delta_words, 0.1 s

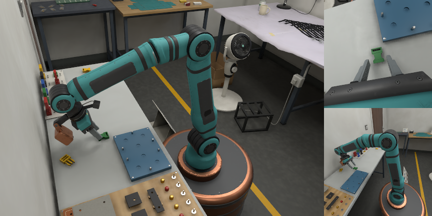R -242 745 800, 43 89 19, 41 0 -91, 48. Base. Camera 1632, 2 60 80, 100 -4 0

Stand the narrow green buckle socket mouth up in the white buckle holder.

R down 4 tipaway 0 B500500500
